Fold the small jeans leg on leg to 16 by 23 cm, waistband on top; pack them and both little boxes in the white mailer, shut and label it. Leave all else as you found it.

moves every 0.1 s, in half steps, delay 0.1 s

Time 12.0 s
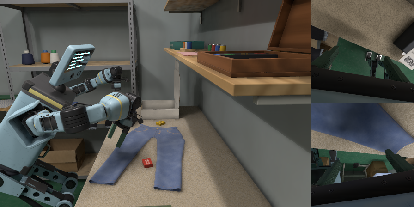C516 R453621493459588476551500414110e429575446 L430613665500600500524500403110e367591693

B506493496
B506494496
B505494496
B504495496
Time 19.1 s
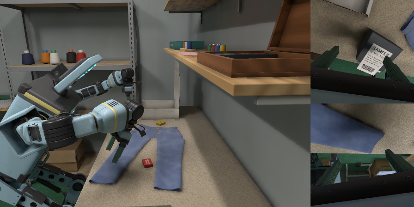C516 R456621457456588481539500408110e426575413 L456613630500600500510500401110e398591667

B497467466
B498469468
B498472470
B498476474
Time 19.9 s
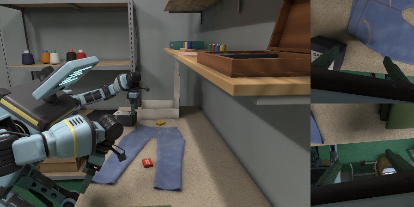C516 R441621415453588490522500403110e404575377 L470613585500600501493501400110e419591631

hold
hold
hold
R510502503500510500500 L508502499500502498500
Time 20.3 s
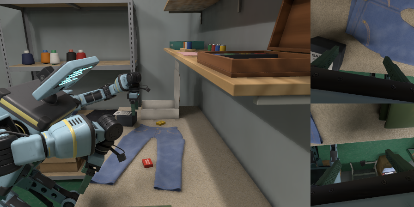C516 R441621415453588489522500403110e404575377 L471613585500600500493500400110e419591631

R523504508500522500495 L518506501498506496495e500496500
R527504510498526500500 L522508500498506496500e502490498
R527504508498526500493 L522506500500506496500e502490498
R527504510498526498500 L522506500500508496500e502494498
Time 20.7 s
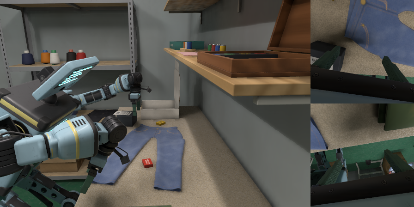C516 R445621416452588495509500400105e406575378 L474614585502600499490499400105e419590631

R529506510498526498500 L522506500498508496495e502494498
R529504510500528500500 L522506500498506496500
R529504510500528498495 L524508500498506494497
R531506510498528498500 L524510500498508494500
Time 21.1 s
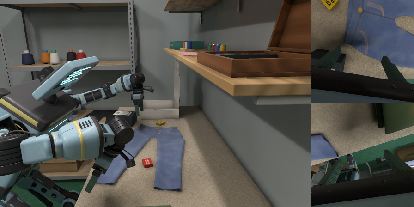C516 R451622418452588504489499401103e409576380 L479615585505600498485499401100e420589630

R531504510498530500497 L524508500498508494497
R533504512500530500500 L526508500498508496500
R535506512500532498497 L526508500498508496497
R535506512498532498500 L526508500498508494500
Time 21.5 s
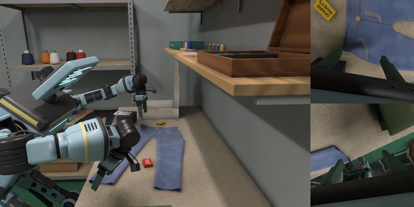C516 R458623420455588514467498406095e412577383 L484617585508600496479498402094e422590629

R535506512498532498497e511494513 L528508500498508494497
R539506511498534498500 L530508500498508494500
R541504511498536498496 L528510502500508494496
R539506513498536500500 L530510502498508494500
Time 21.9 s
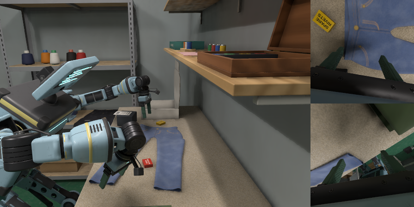C516 R466624423461589524444497417089e415576386 L490619585512599493472497404088e423591627

R541506513500536498496 L530508500498510494497
R541506513500538498500 L530508500497510492500
R541506511498538498497 L530510500497510492496
R543506511498538498500 L532510500498510494500
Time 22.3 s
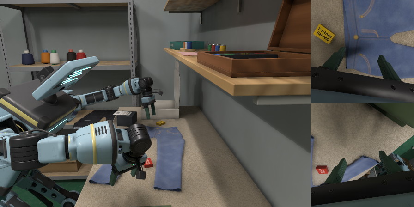C516 R475625426469589534423497437081e418578388 L497621586516598491465497406081e425593626

R545506511498538498496 L532510502498510494497
R545506511498538500500 L532510500498508494500e507498491
R543506511498538500497 L530508500498508494496
R543506511498536498500e509498513 L530508500497510492500
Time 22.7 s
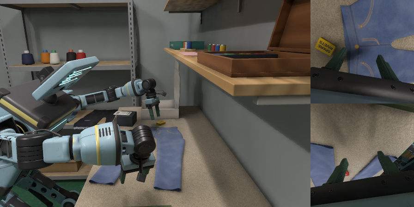C516 R485627428480590540408497462074e420579392 L504623586519597487458496409074e427593623

R543506509498536498497e507494514 L530508500497510492497
R541506509498536498500 L530508500498508494500
R541506509500536498496 L530510500498508494497
R541506509500536498500 L528510502498508494500
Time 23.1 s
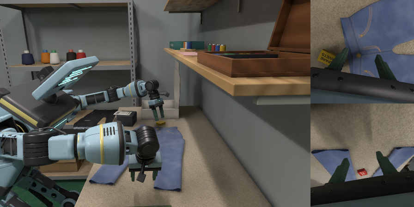C516 R494628430493590542401497489068e423578395 L511625586523596484452497412067e430594621

R539506509498534498500 L528508500498508494497
R539504507498532498500 L526508500500508494500
R536504505498532498495 L526508500500508494497
R535506508498530498500 L524508500498508494500
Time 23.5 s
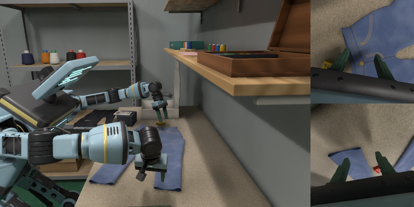C516 R503629432505591542401498516064e425579398 L517627586525595481446498416061e432595618

R535504508498530498497 L524508500498508496497
R534504506500530500500 L524508500498508496500
R534504506500528500500 L524506498498506494500
R532504506498528498500 L522506500500506494500
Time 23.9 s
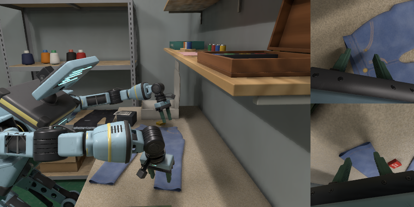C516 R511630433514591539408498538056e427579401 L522629586527594478441498420055e435596614

R530504506498526498495 L522506500500506496495
R528504504498526498500 L520506501498506496500
R528504504498526498500 L520506499498506496500
R528502504500524500500 L522506500498506496500
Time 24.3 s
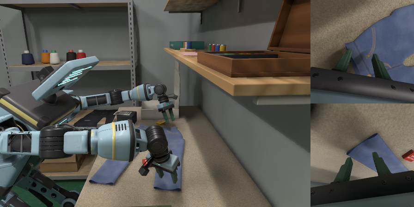C516 R518631434523591534418499557051e429579405 L527630586529592475437499423050e437596611

R526504504500522500500 L520504501500506496500
R516504503500514500500 L512502501500504496500
R506500502500506498503 L504500500500502498503
hold
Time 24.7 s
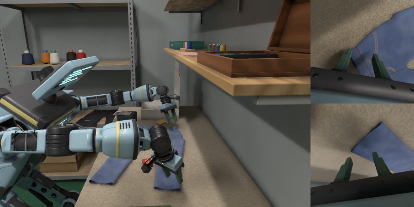C516 R523632435528591530427499569051e431580410 L531631586530591473433500425050e439596607

R500500498498500500495 L500500500500500500495
hold
hold
hold
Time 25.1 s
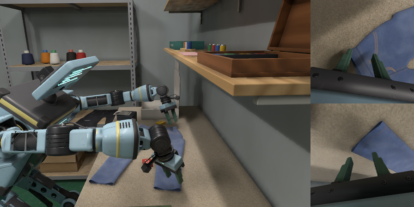C516 R523632435528591529428500569049e431580410 L531631586530591473433500426048e439596607

R504506500 L506506504
R508514501 L513512507
R512518501 L517518509
R512520501 L515520507
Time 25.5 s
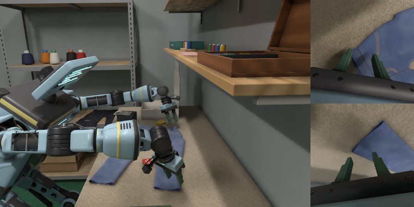C516 R524633435528591529428500569049e432581411 L532633587530591473433500426048e440596605

R508522501 L513522507
R506522500 L508524505
R504524500 L504524504
R502524500 L502524500
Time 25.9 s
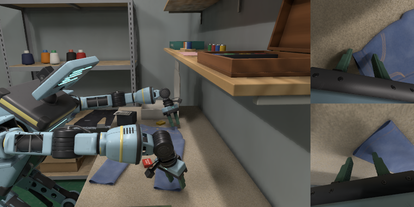C516 R526638435528591529428500569049e434585414 L535638588530591473433500426048e442597601

R500522500 L500524500
R500520500 L500520500
R500516500 L500510500
hold
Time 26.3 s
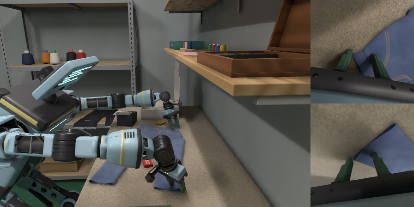C516 R526641435529591530428500569048e434587414 L535642588531591473433500426048e442600601

hold
R500512500
R500508500498498500494 L502504500500500500493
R498506502 L500504498
R498506502498500500492 L498504498502500500493
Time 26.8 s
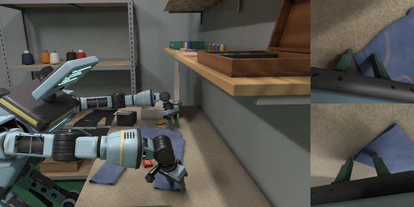C516 R526641435528591530428499569044e434587414 L535642588531591472433500426042e442600601

R498506502 L498506496
R498506500498500500494e496490496 L498506498500498500494
R496506502 L498504496
R496506502500500500494 L500504498500500502494
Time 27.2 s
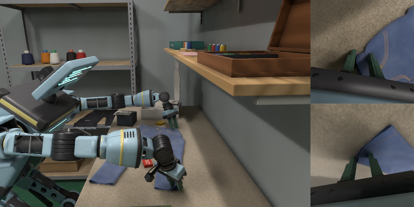C516 R525641436528591530428500569030e434586413 L535642587531591473434500425029e441601603

R496506502500500500500 L498504496
R498508500498500500494 L498506496500500500494
R496506502 L498506496
R496506502500500500493 L498504498502500500493
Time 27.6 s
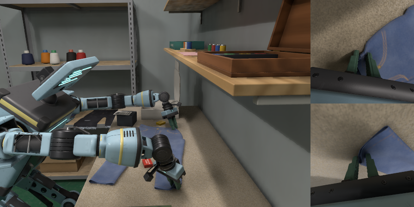C516 R525641437528591530427500569018e433585412 L534642586531591473434500425018e441601603

R494508502 L498504496
R496508500498500500497 L498506498500500500496e495496508
R496506502498500502500 L498506496
R496508500500500502495 L498506498
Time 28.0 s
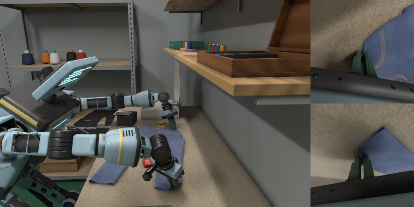C516 R524641438529591530427500569007e432584411 L533642586531591473433500425007e440601605

R494508502 L498506496
L498506496
R496506500
hold
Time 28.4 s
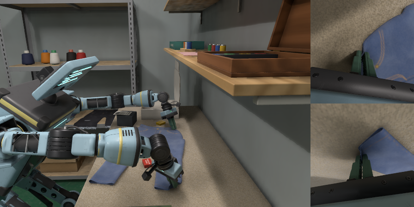C516 R523641438529591530427500569004e432583410 L533642585531591473433501425007e440601606

hold
R498484500498498502500 L496492498500504502500
R496462502498496502500 L492478499500508502500
R496446502500496500500 L492470501500508500500
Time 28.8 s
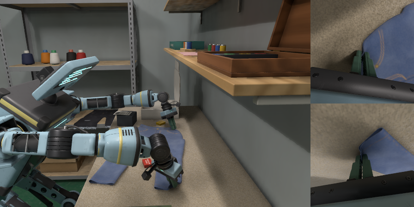C516 R523640439528591530427500568004e432583410 L532642585530591473433500426007e440600606

R494444500500496500500 L490468503500508500500
R496444500500494500500 L490470503500510500500
R494444504500492500500 L488470503500512500500
R488440505498490500500 L486472505500516502500
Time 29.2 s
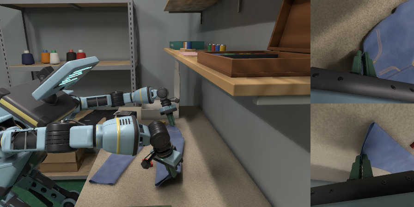C516 R522628439527591531424500565004e431577411 L530635585528591471428500431007e439598607

R482436505498486500500 L484470505502520502500
R474434508498484502500 L482470503502522502500
R466434508496482502500 L480470505504524502500
R461438511496482502500 L478472506504526502500
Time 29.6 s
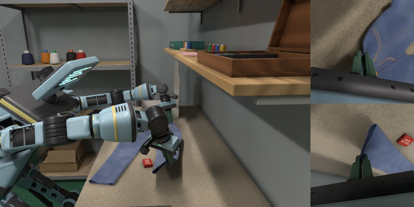C516 R518614441523592533418500558004e430571411 L527629586523592468418500442007e439594607

R459442511498482502500 L476476506502526502500
R459454509498482502500e479466487 L476482506502526502500
R459466509498482502500 L478486506504526500500
R461474509496484500500 L476488506504526500500
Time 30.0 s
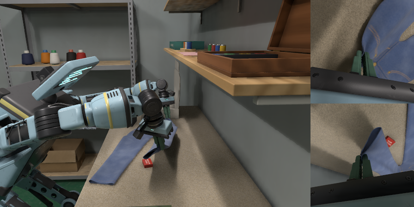C516 R509602443518593533411500546004e425564409 L522623587515593466409500460007e439591606

R462478507496486500500 L476490506502526502500
R462480507498486500500 L476492506502526502500
R462482507498486498500e484498473 L478494504502526500500
R464484506498486498500 L478494504502524500500
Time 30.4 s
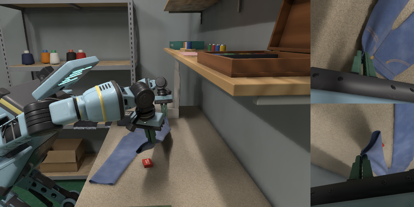C516 R501597445514593533407502536004e421559404 L517621588508593465402500479007e439590608

R466486504498488500500 L478494504504522500500
R466488504498490500500e493506480 L478494504504522500500
R466490504496490500500e494516478 L478496506502520502500
R468494502496488500500e495514480 L480498503502520502500
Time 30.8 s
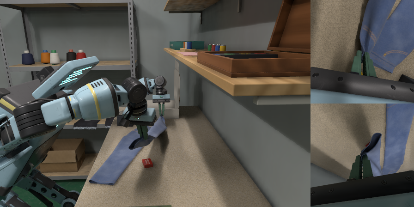C516 R493593447513594533404503527004e418560399 L512620589502594466400501496006e437591610

R470496504498488500500e493506484 L482498503502520500500
R472496504498490500500e493510484 L480500503502518500500
R474496504498492500500e495514484 L482500503502516500500
R484500501 L490500503
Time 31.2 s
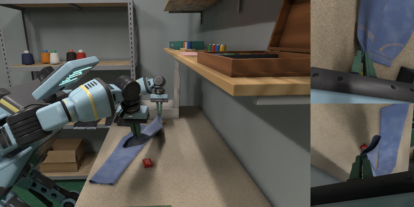C516 R486592448510594532402504519004e416562395 L508619589497594467401501511006e436591611

R494502500500498500500
L500500502500500502500
hold
R500498498 L500500500
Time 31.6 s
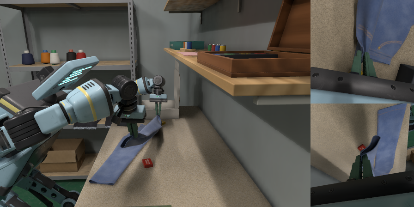C516 R484592448510594532402505517004e416563393 L507619590495594468401500515006e436591612

hold
hold
hold
hold
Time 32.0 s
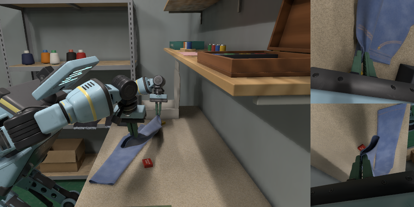C516 R484592448510594532402505518004e416563393 L507619590495594468401500515006e436591612

hold
hold
hold
hold
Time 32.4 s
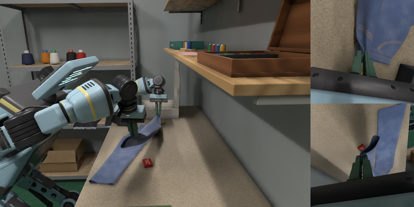C516 R484592448510594532402505518004e416563393 L507619590495594468401500515006e436591612

hold
R492500499498496500500 L494500500502506498500
R484502501498494498500 L488500501502512498500
R480502501498492498500 L486500501502514498500
R478502500498492498500 L486502501500514498500
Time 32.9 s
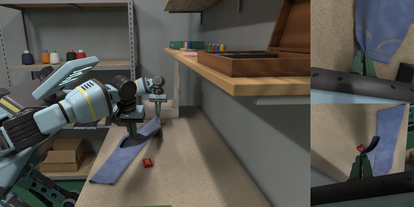C516 R483592448510594531401505515004e415563392 L505620590494595468402501519006e435591613

R480504499498492498500 L488502503500514498500e489496513
R480508501500492498500 L486502503502514498500e491496513
R478510502500490498500 L486502501502514498500
R478510500498490498500e495514486 L484504501500516498500
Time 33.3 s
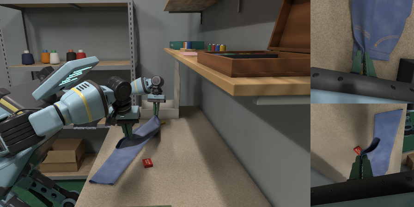C516 R478594449510595531401507510004e413564389 L502620590493595470404502529006e434591615

R480512499498492500500e497520486 L484504503500516498500
R480514499498490500500e495518486 L484506503502516496500
R480516497498490498500 L484506503502518496500
R478518498498490496500 L484506503500518498500
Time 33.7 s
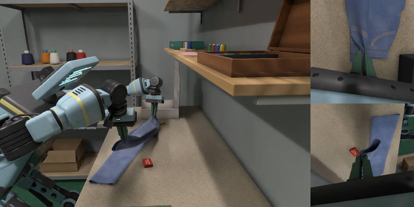C516 R474597449509595531400508502004e412568386 L499621590491595471409504541006e432593618

R480522497500490494500 L484506503500518498500
R484528497501490492500 L484508503500520498500
R484536497501488492500 L482510503498520498495
R484542497499488492500 L482510503498520498500
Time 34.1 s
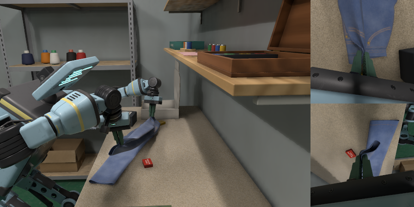C516 R470602449511594531401513495004e409571382 L496623591489595472415506553006e430594620

R484546497501490490500 L484512503498520496500
R484548497501490490500 L484512503498520496500
R482546495501488492500 L482514503500520498500
R478540498501488492500 L482514503500520498500
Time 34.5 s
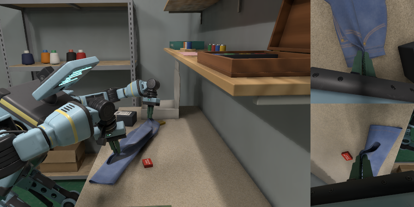C516 R466611448515593533403521488004e405577377 L492625591487595472424509565004e428596623

R470538500501490492500 L482516505498518498500
R464534502501490492500e472516478 L482516505496516498500
R460532503501490492500e471510480 L482516505496516496500
R460530505503490492500 L482518505498516496500
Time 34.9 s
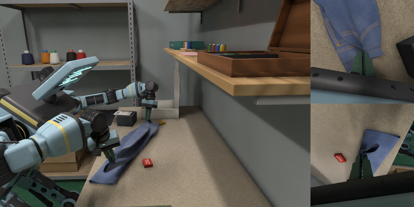C516 R460620449519591536406527480004e400581372 L488629592485595472434511574004e425598626

R462530505504490494500 L484518503498516498500
R464530502502490496500 L488518503498516498500
R470530502502492496500 L490518503500512498500e489500509
R472532504502494496500 L490516503500510500500
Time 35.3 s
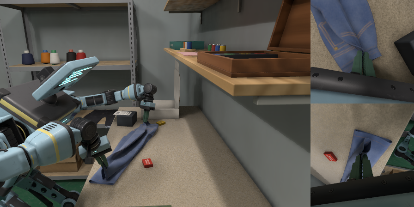C516 R452626450521590539409533474004e394585368 L485633592483594472443514581004e423601628

R474532504500496496500 L490516503500510500500
R476532502500496496500 L490518503500508500500
R478532502502496498500 L492516503500508500500
R480530501502498498500 L494516502500508500500
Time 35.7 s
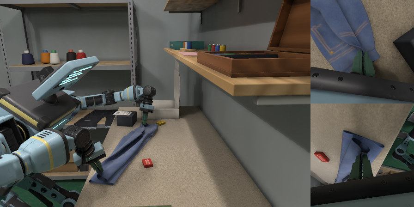C516 R447633451523589541411536471004e390588366 L483637592482594472448515584004e421601630

R488520501500498498500 L496510502502506500500
hold
hold
hold
